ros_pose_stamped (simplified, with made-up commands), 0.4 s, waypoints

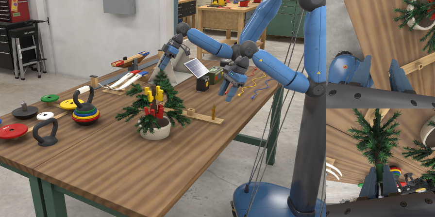R 655 -213 253, 51 13 -85, -25 97 0, 15. L 382 162 223, 37 -7 -93, 49 -84 25, 40. Base. Camera 663 1576 763, -1 -92 -39, -100 1 -1
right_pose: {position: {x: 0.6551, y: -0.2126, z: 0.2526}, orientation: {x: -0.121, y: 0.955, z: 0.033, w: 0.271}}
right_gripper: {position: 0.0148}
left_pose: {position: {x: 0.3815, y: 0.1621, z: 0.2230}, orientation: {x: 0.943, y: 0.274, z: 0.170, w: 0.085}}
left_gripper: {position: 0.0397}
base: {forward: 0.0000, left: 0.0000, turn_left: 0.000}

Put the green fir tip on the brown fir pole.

right_pose: {position: {x: 0.7107, y: -0.1478, z: 0.3942}, orientation: {x: -0.124, y: 0.953, z: -0.009, w: 0.278}}
right_gripper: {position: 0.0000}
left_pose: {position: {x: 0.3814, y: 0.1622, z: 0.2231}, orientation: {x: 0.943, y: 0.274, z: 0.170, w: 0.085}}
base: {forward: 0.0000, left: -0.0001, turn_left: 0.000}
